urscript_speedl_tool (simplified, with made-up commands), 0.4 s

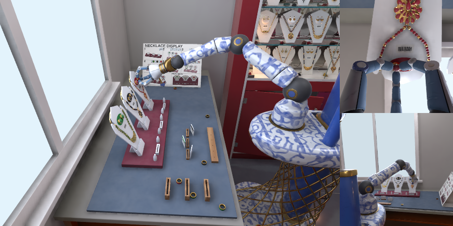R -188 536 1173, -90 43 5, -26 -45 -86, 16, tips 0 -16 133, 14 8 132, -13 7 132. Base. Camera 1602, 0 55 84, 100 1 0

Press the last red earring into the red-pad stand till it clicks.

speedl(in_tool([-0.003, 0.000, 0.014, 0.00, 0.00, 0.00]), a=5)
rq_move(254)
set_thumb([0.000, 0.000, 0.000])
set_index([0.000, 0.000, 0.000])
set_middle([0.000, 0.000, 0.000])
set_base([0.000, 0.000, 0.000])
